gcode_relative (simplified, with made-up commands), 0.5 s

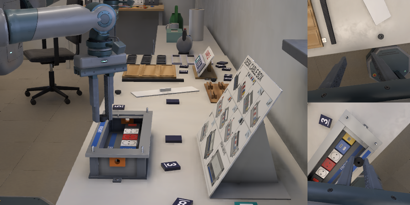R 508 -517 144, 1 0 -100, -85 -53 -1, 25. L 444 336 179, 0 0 -100, 0 -100 0, 70. Base. Camera 669 -1714 533, -2 96 -28, 100 2 0

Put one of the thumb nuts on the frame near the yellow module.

T1 G91 G1 X-8.6 Y-40.5 Z-32.1 A-0.1 B0.2 C-1.1 S0.2
T2 G91 G1 X0.0 Y-0.7 Z0.3
